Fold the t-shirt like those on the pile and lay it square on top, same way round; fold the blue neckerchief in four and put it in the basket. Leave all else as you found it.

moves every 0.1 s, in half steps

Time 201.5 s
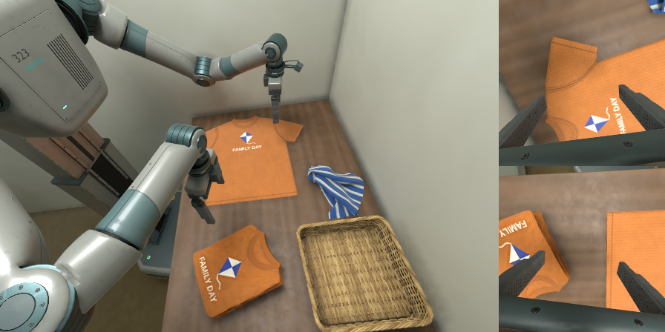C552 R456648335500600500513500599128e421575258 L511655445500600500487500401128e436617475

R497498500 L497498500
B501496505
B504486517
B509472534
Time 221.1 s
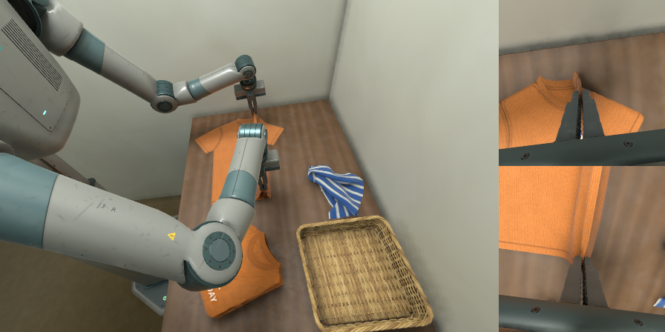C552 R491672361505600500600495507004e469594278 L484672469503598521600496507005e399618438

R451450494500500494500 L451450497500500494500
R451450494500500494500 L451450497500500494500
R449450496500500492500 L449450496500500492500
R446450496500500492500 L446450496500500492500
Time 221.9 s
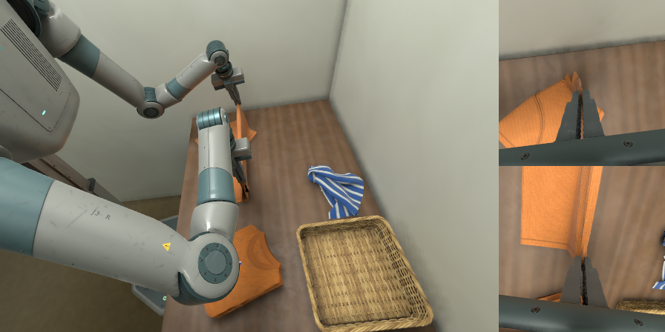C552 R474655359513599501599487507004e468594274 L467655468512597522599486506005e382624439

R453456495499500493500e520478509 L453456497500500494500
R456460497499500493500e531468512 L456460497500500494500
R459464498500500494500e534464515 L459464498502500493500
R463468496500500494500e535462516 L463468496500500494500
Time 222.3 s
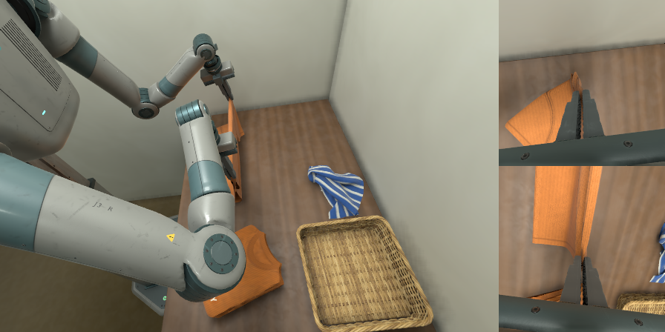C552 R466649359518598501598482507004e472590275 L459648468516596522598482507005e375625440

R468470495e532460516 L466470496500500494500
R472476496500500497500e526464516 L473474498e477496522
R477480497500500497500e521472516 L476480498500500497500e475490538
R484488498e512484510 Le482490536
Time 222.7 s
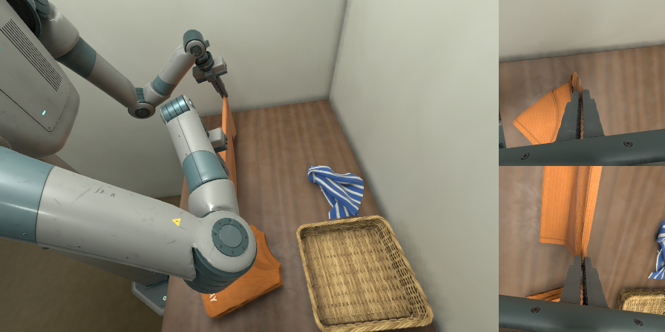C552 R462644358520598502598480507004e477584278 L454644468519596522598480507005e370625443

L492492500
hold
hold
hold
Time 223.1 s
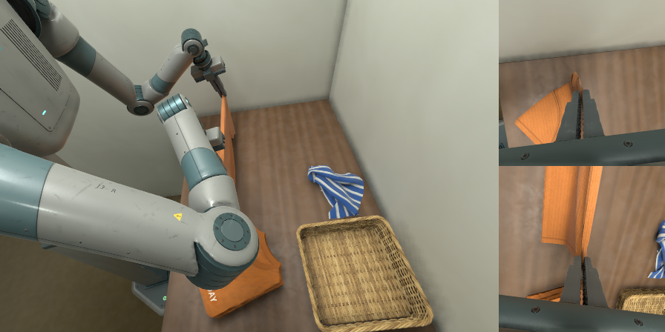C552 R461644359521598502598479507004e477583279 L453643468519596522598479507005e369624445

R497498497
hold
L497498497
Le500498506
hold
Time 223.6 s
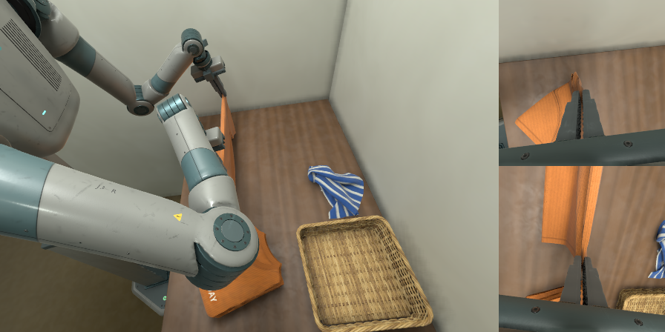C552 R461643358521598502598479507004e477583279 L453643467519596522598479507005e369624445

hold
hold
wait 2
R504500499 L504498499
R511500500 L510498499
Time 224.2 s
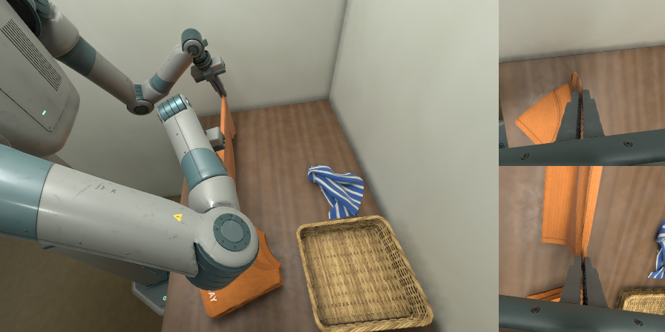C552 R461644358521598502598479507004e477583279 L454643467519596522598479507005e369624446

R520502501500502503500 L520500501500500503500
R527504499 L527502499
R531508501498500504500 L531506501501500504500
R534510501500500506500 L534508501501500504500
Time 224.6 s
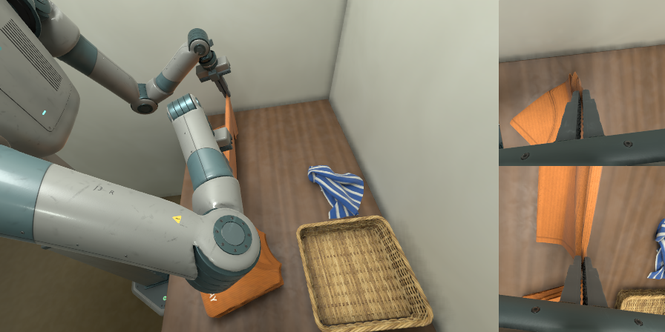C552 R466645359518598501598481507004e478581277 L459644468517596522598481507005e374623446

R535512502 L535510502500500506500
R537516501500500506500 L535514502500500506500
R537522501500500506500 L538522502500500506500e541488505
R540528501501500507500 L540528501500500506500
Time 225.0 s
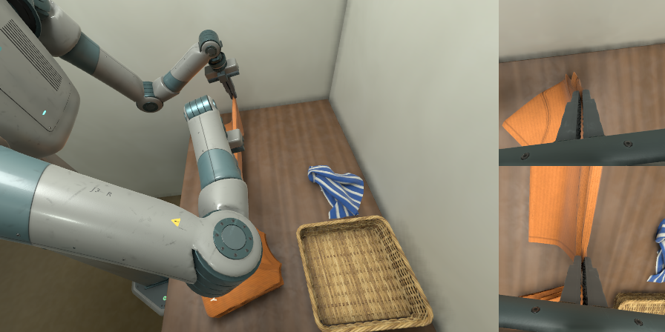C552 R473648359515599501599485507004e479580276 L465648468513597522599485507005e380622446

R542536501500500508500 L542534501500500508500
R545540501500500508500 L544538500500500508500
R547544503500500508500 L545542501500500508500
R547544503500500508500 L544546503500500508500
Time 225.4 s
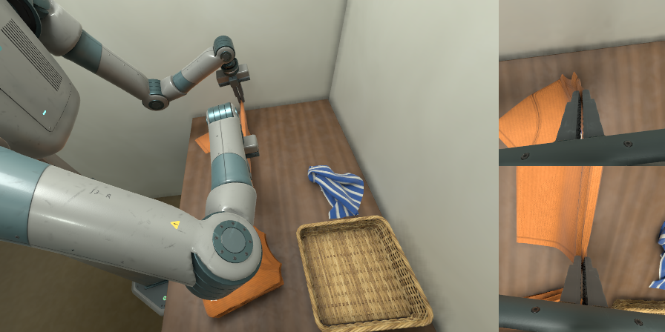C552 R481656360509600500599491507004e479580275 L473655469507597521599491507005e388620446

R544546503500500508500 L544546503500500508500
R542544501500500508500 L544544503500500508500
R540542501500500508500 L541542502500500508500
R540540501500500508500 L538540502498500507500
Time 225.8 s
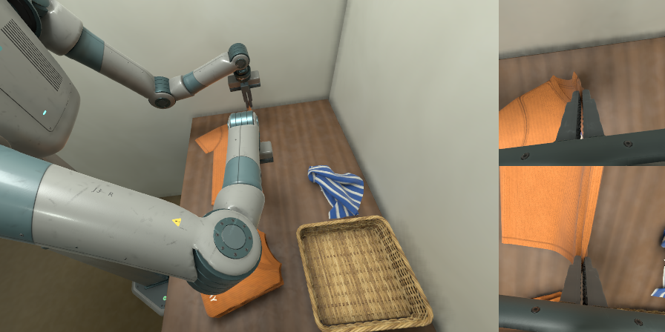C552 R488664360503600500600497507004e478581277 L481663469501598521600497507005e396617444

R535538502500500508500 L535538502500500506500
R535538502501500507500 L534536501500500506500
R532538502501500507500 L534536501501500507500
R534538501500500508500 L534538501500500508500
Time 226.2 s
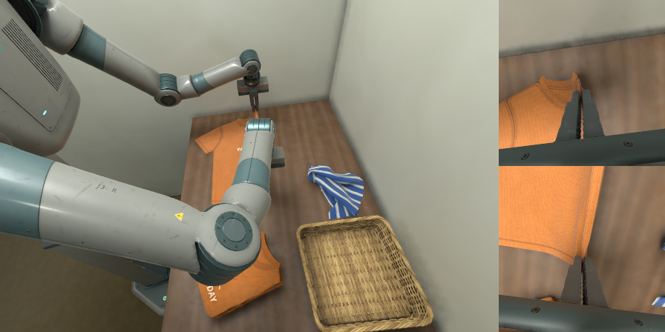C552 R495671361498600500600502507004e478582280 L487670470497598521600502507005e404614442

R534538501500500508500 L535538502500500508500
R534538501500500508500 L535538502500500508500
R532538502500500508500 L532536502500502508500
R531538501498500507500 L531536501500502508500
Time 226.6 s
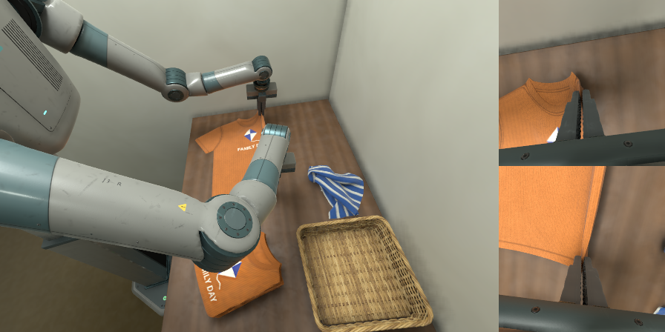C552 R501678361492600499599508507004e478584285 L494677470491597520599508507005e414608441

R528534501500500506500 L528532501498500507500
R525532501500500506500 L527530499500500506500
R523528501500500506500 L523526501500500506500
R520524501500500506500 L520524501
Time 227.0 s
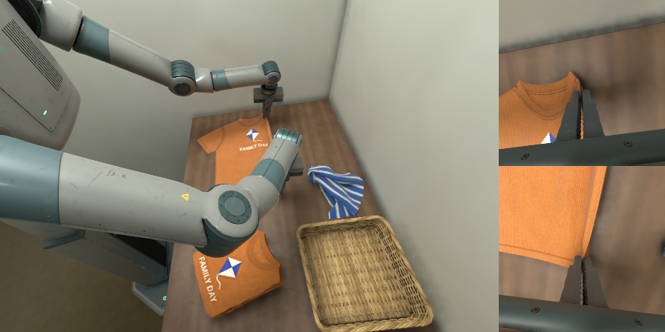C552 R506684361488599499599512507004e477585291 L498683470487597520599512507005e424602439

R516518499 L514518500500500503500
R511512500500500503500 L508512500500500503500
R506506500 L503504500
hold
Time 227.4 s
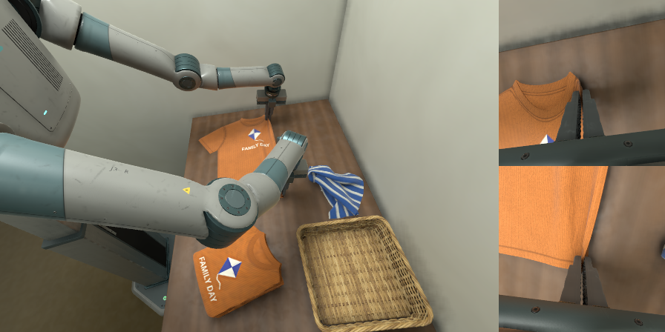C552 R508686362486599499599514507004e477586295 L500685471485597520599514507005e430596438

hold
hold
hold
hold
hold
hold
hold
L496496498
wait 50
R501498499500500500506 L500496500500500500506
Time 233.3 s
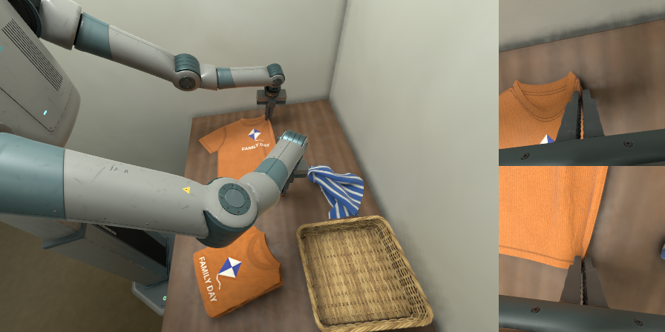C552 R508686362486599499599514507004e477586295 L500685470485597520599514507005e430596438

R504498499500500500517 L503496500500500500517
R508496500 L508494500
R511496500500500500511 L510494499500500500510
R513494499 L510492499
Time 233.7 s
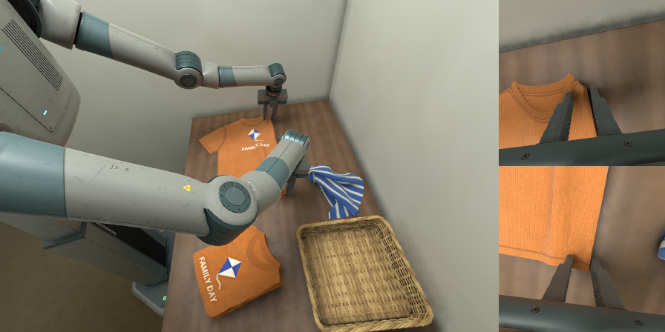C552 R509686362486599499599514507032e477585296 L502685471485597520599514507032e433594438

R510492499 L509490497
R508488500500500497500 L507486499
R506480500500500497504 L506478500500500497504
R504470499502500496500 L503468500500500494500
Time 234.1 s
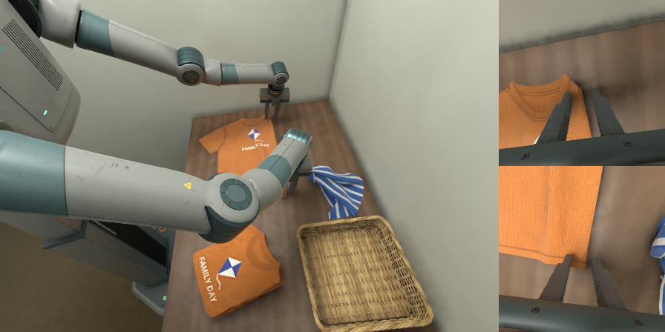C552 R511685362487599499599513507036e477584296 L504684471485597520599514507036e435591438

R504460499500500494500 L500460500500500494500
R504456499502500493500 L501454499502500493500
R503454500502500493504 L501454499502500493504
R503462497500500494500 L500460500502500493500
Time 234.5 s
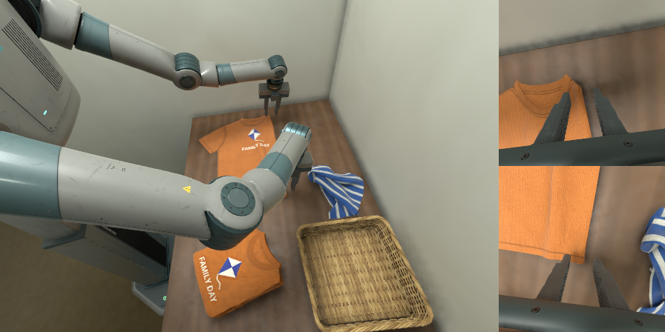C552 R512678362490600500599510507040e479581292 L505677471489597520599510507040e430596439

R500468500500500494500 L497466500500500494500
R494476500500500494500 L493476498500500494500
R486482500500500494503 L484486498500500494504
R473488498500500494500 L472490496500500494500e464526512
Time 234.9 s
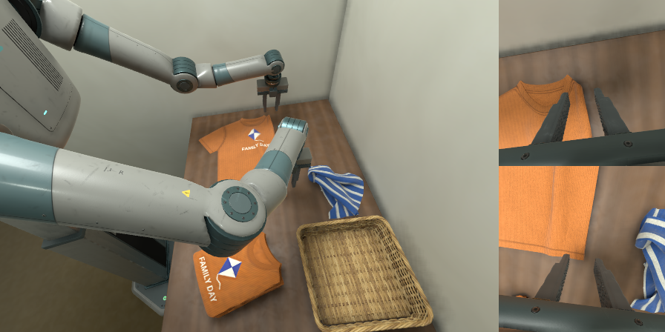C552 R512673362494600500600506507043e480580289 L504673471493598520600506507044e425600440

R459490498500500494500 L460490496500500494500
R445492497 L446492496500500494500
R438492496500500494503 L436494494500500494503
R431492497 L431496494
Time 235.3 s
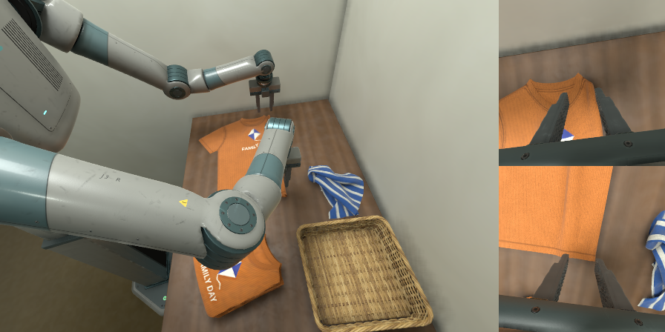C552 R504672362497600500600503507046e480581284 L496671470496598521600502507047e415608442

R427492495500500497500 L427496495500500497500
R424494495500500497500 L425496494
R425496497500500497504 L425496494500500497503
R428496497 L428496494
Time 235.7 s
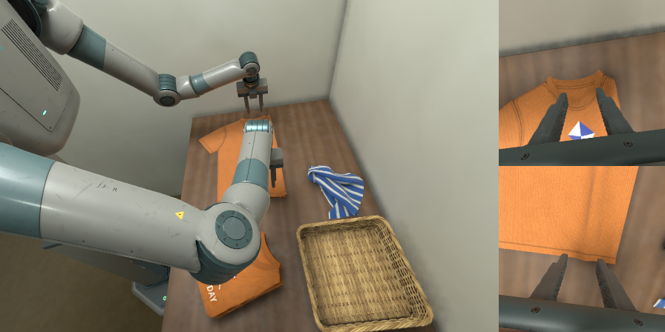C552 R492671361500600500600500507050e478583280 L484671469498598521600500507050e401615443

R432498495 L431498494
R436504494 L436504494
R439510494 L438510496
R439522494 L436520497
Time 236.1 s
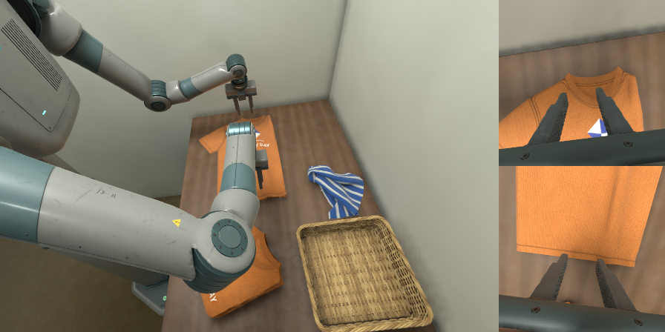C552 R482671361500600500600500507050e475585278 L474671469499598521600500507050e390620443

R438528496 L435528495e440518504
R439534497 L436536494
R444536496 L442536494
R453532495 L452532496
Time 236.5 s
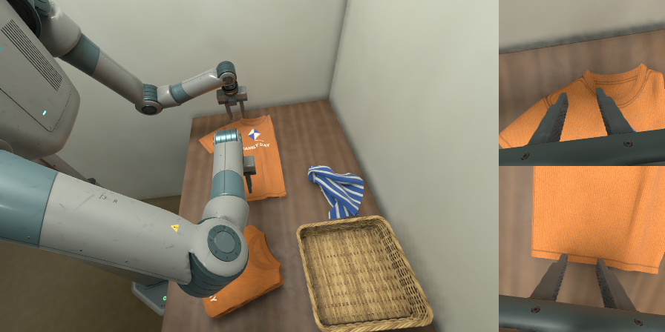C552 R470677360500600500600500507050e472590277 L462677468499598521600500507050e379623443

R465526495 L465524498
R479514498 L477514497
L489506497
hold
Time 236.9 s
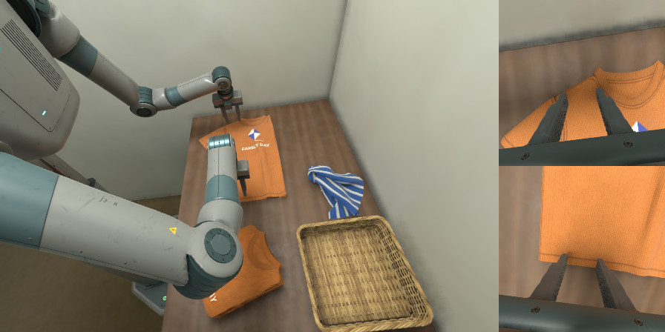C552 R466681360500600500600500507050e470593277 L457681468499598521600500507050e374624442

R499500499
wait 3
L500498500
L501498499
hold
hold
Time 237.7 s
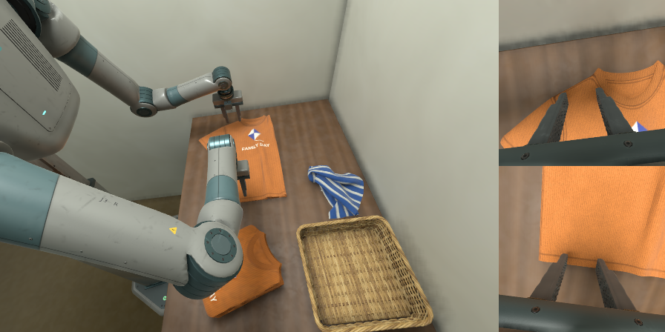C552 R466681360500600500600500507050e470593277 L458681468499598521600500507050e375624442

hold
R499504499 L499504499
R496510498 L497510497
R496518498 L497518497
R493524498 L494522497
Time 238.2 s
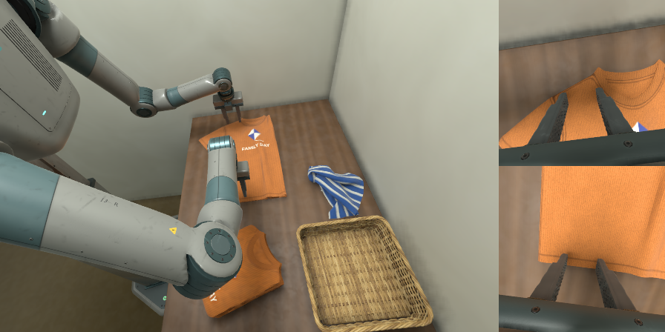C552 R466683359500600500600500507050e469594277 L458682467499598521600500507050e375624442

R493528498 L494524497
R493528498 L494524497
R494522500 L497520497
R496518498 L497516497
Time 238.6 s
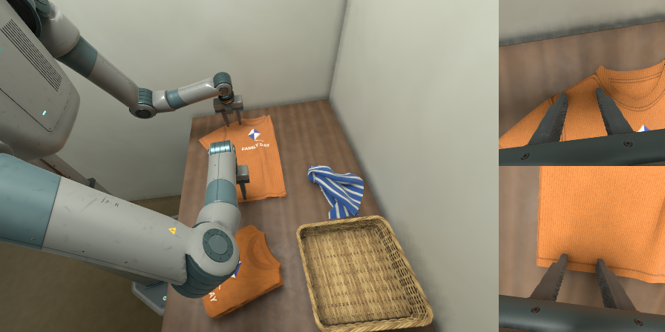C552 R465687359500600500600500507050e467596278 L457687467498598521600500507050e374625441

hold
hold
hold
hold
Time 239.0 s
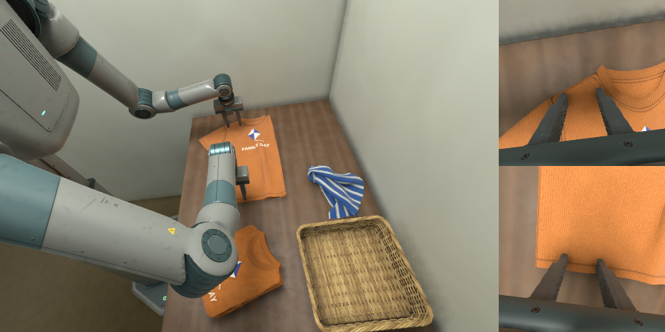C552 R465688359500600500600500507050e467596278 L457688467499598521600500507050e374625440

R500504500500500500492 L500500497500500500493
R501504499500500500490 L503500497500500500490
R504504499 L504500499
R504504499500500500492 L506500500500500500493
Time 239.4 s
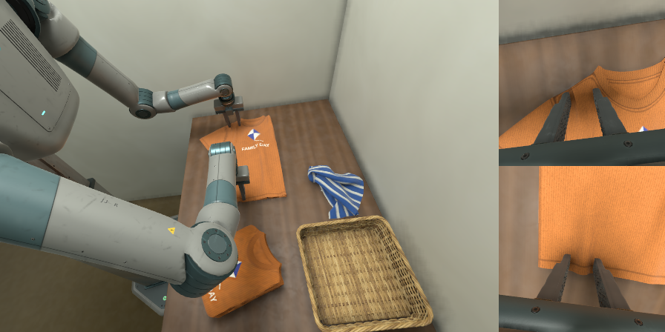C552 R465688360500600500600500507033e467596278 L458688467499598521600500507033e375625440

R507504499 L506500500
R507504499500500500496 L507500499500500500496
R507504499 L507500499
R507504499500500500494 L507500499500500500494
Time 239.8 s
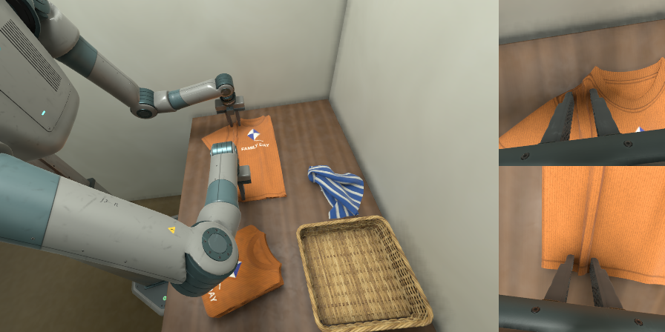C552 R467688360500600500600500507023e467596279 L459688467499598521600500507024e376625440

R507504499 L506500500
R507504499500500500496 L506500500500500500495
R509504497 L506500500
R507504499501500499494 L507500499500500500495
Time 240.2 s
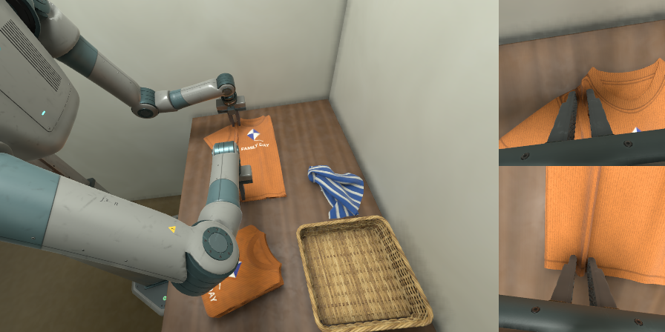C552 R468688360500600500600500507013e468595279 L460688467498598521600500507014e377624440

R509504497 L507500499
R506504497500500500496 L506500497500500500496
R507504499 L506500497
R507504499499500499497 L506502500500500500497
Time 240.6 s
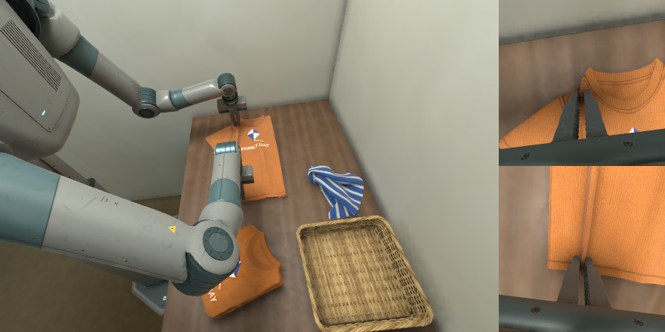C552 R469688360500600500600500507005e468595279 L461688467498598521600500507007e378624440

R507504499 L507502499
R507504499 L506500500
R506504497500500500500 L504500499
hold
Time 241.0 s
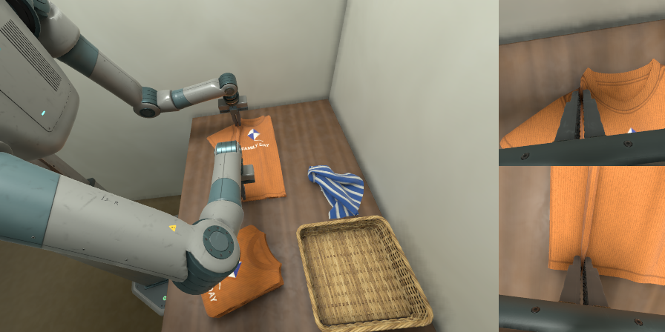C552 R470688360500600500600500507005e468595279 L462688467498598521600500507007e379624440

R503504497500500500490
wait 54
R503498497 L501496499
R504492496 L504490499
R509484497 L507482499
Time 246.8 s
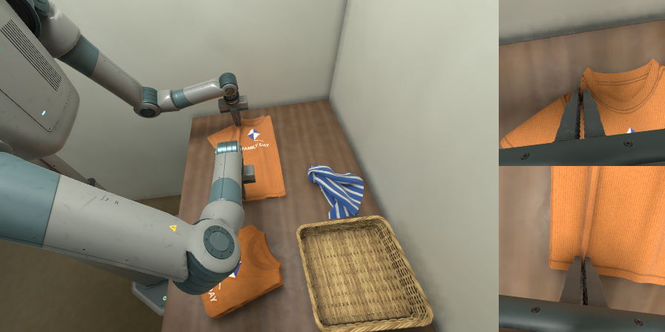C552 R470688360500600500600500507004e469595279 L463687467498598521600500507007e380624440

R510476496 L508476500
R511470497 L510472499
R514468498 L513470502
R518468499 L517468500
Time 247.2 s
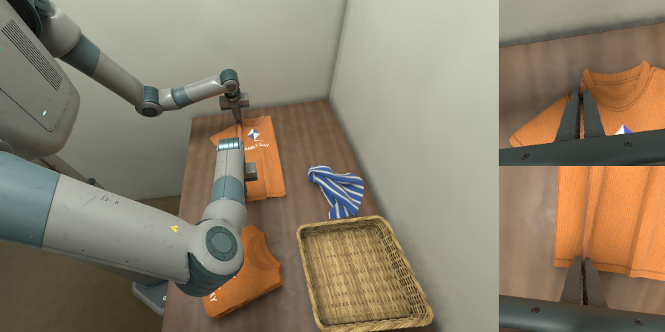C552 R472684360500600500600500507004e470592278 L465683467498598521600500507007e382623441

R521466499 L523466501500500497500
R525464501500500497500 L525464501e527488511
R530460499 L528462501500500497500
R531458498500500497500 L532458502
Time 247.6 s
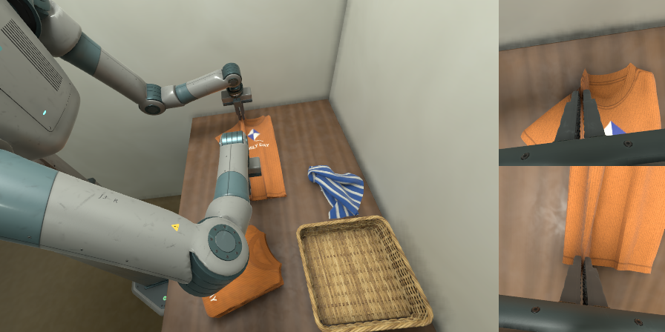C552 R477678360501600500600499507004e473589277 L469678468499598521600499507007e386622442

R534456501 L535456502500500497500
R537456501500500497500 L537456501500500497500
R538454502 L538454502502500496500
R540454501500500497500 L541454502
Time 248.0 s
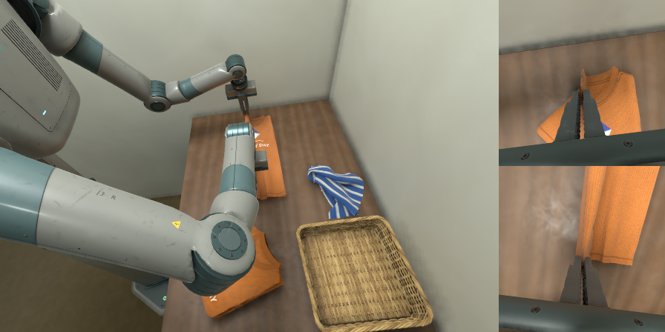C552 R483670360503600500600497507004e476585277 L476670468501598521600497507007e392619443

R540454501500500497500 L542452504502500496500
R542452501500500494500 L542452504
R544452503 L541452502499500496500
R544454503500500494500 L542454501499500496500
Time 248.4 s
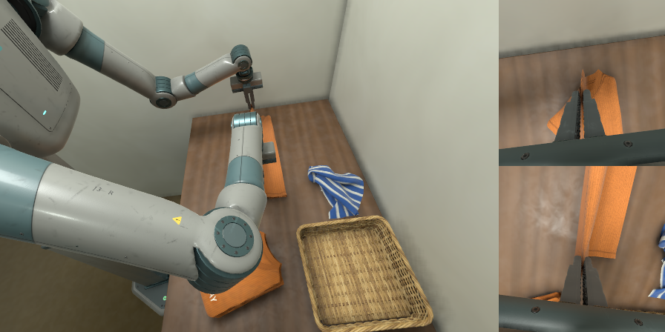C552 R491663360505600500600495507004e479580277 L483662469503598521600495507007e399616443

R542456501 L542454501500500494500
R541456500 L542456501
R540456501500500497500 L541456502502500496500
R538460502502500496500 L538458502
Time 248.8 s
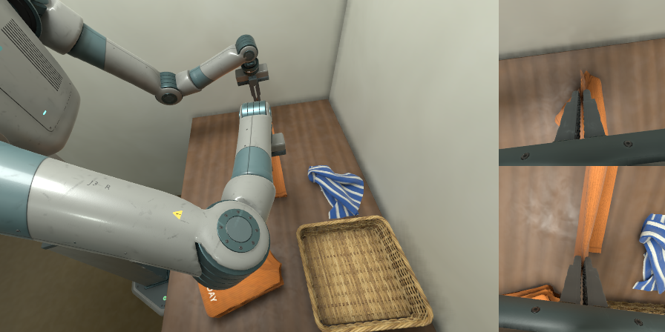C552 R498655361506600500600494507004e482575277 L491655469505598521600493507007e406612444

R537462504500500494500 L537460504502500496500
R534464501 L532464502
R531466501499500496500 L531466501502500496500
R528470501 L528470501500500497500e530478508
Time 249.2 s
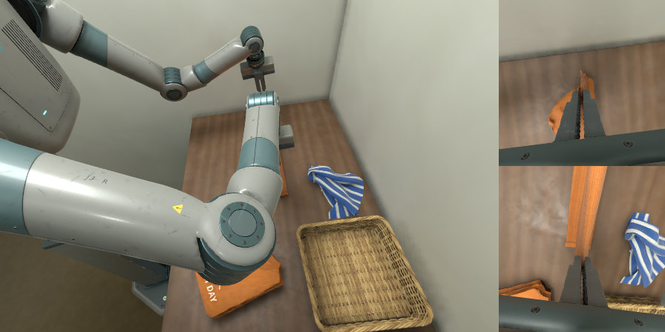C552 R505649361509600500599491507004e484571278 L497649470507597522599491507007e412609444

R524474502500502497500 L525472501500500497500
R520478501 L520478501500500497500
R516480502500500497500 L516482502
R508488500 L508488500
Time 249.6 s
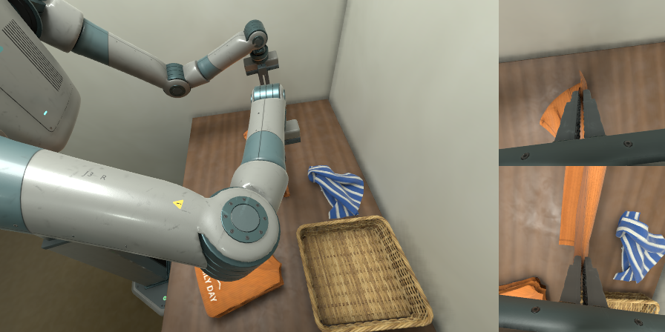C552 R509645362510599500599490507004e485569278 L502645470508597522599490507006e415606445

L503492500
R499498499
R499498499
hold
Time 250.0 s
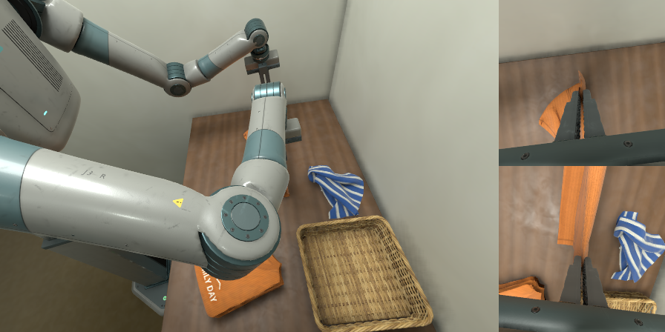C552 R510645362511599500599489507004e486568279 L502644470509597522599490507006e416606445

hold
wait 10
R493498498 L493496498
R487498498 L487496498
R479498498 L479496498
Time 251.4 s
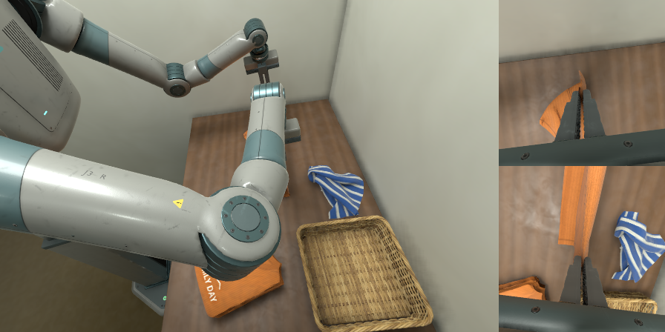C552 R509645362511599500599489507004e486568278 L501644470509597522599490507006e415606445

R475498497 L473496498
R472498496 L470496498
R472498496 L472496499
R473502498 L473502498
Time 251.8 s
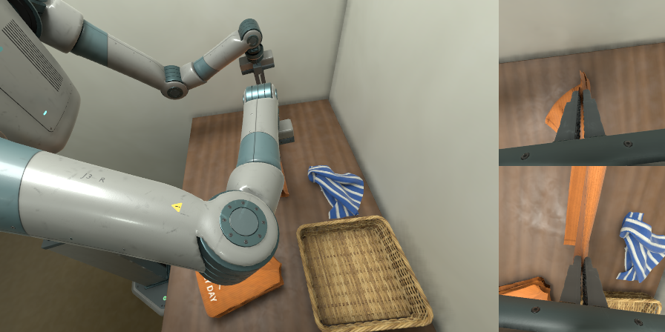C552 R504645361511599500599489507004e485569277 L497644469509597522599489507006e412608445

R473510498 L473510498
R475520499501500499500 L476520498500500497500
R475530497 L476528498
R475538497502500496500 L476538498500500497500
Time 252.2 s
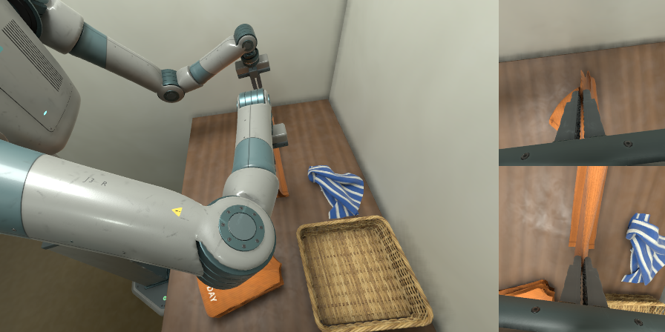C552 R500649361511599501599489507004e484572277 L493648469510597522599488507006e407611445

R475542497 L475542497500500497500
R476544498502500496500 L475546497500500497500
R475544499500500497500 L473544498502500496500
R473542498500500494500 L473542498500500494500
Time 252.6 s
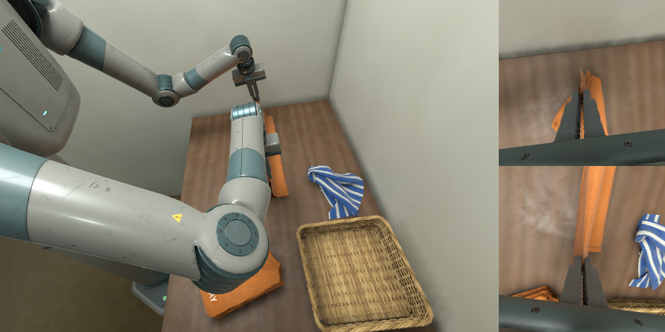C552 R496657361513599501599487507004e481576276 L489656469512597522599487507006e401615444

R473540498 L473540498
R472540496500500494500 L473538498500500494500
R475540497 L473540498e463514499
R472542496502500496500 L472542496502500496500
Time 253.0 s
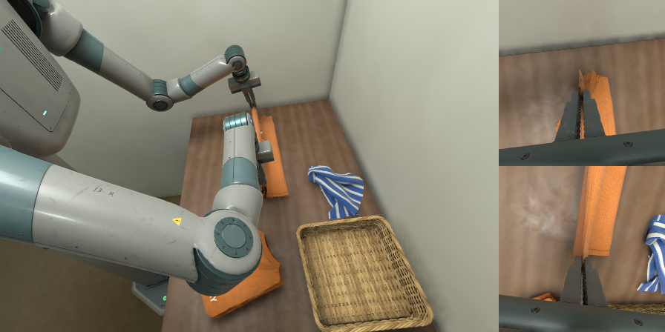C552 R492664361516599501598484507004e478581276 L484663469514597522598484507006e394619442

R473540495500500494500 L473540498502500496500
R472538496500500494500 L472538496500500494500
R472536496500500494500 L473534498500500494500
R472534496500500494500 L470534498500500494500
